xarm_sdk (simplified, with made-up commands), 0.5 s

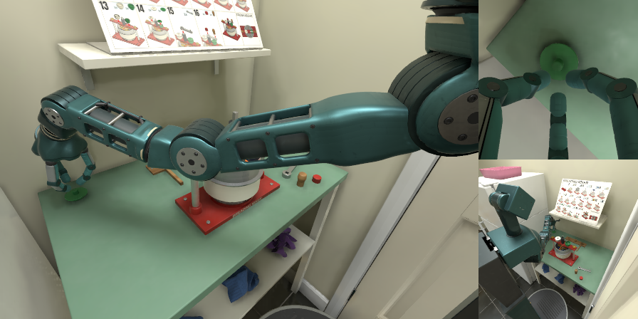R 600 447 859, 13 11 -99, -87 -46 -17, 19, tips 0 -18 152, 16 9 152, -15 9 153. Base. Camera 1 360 1237, 68 -50 -53, -55 -83 6
arm.set_servo_cartesian([600.4, 447.4, 858.9, -170.4, 1.7, -61.6])
arm.set_gripper_position(112)
arm.move_thumb(0.0, -18.2, 152.5)
arm.move_index(15.6, 9.0, 152.4)
arm.move_middle(-15.4, 8.9, 152.6)
base.move(0.0, 0.0, 0.0)

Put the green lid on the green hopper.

arm.set_servo_cartesian([612.2, 449.2, 858.9, -169.3, 1.9, -59.6])
arm.set_gripper_position(114)
arm.move_thumb(0.0, -18.3, 152.5)
arm.move_index(16.1, 8.9, 152.5)
arm.move_middle(-15.7, 9.2, 152.7)
base.move(-0.1, 0.0, 0.0)
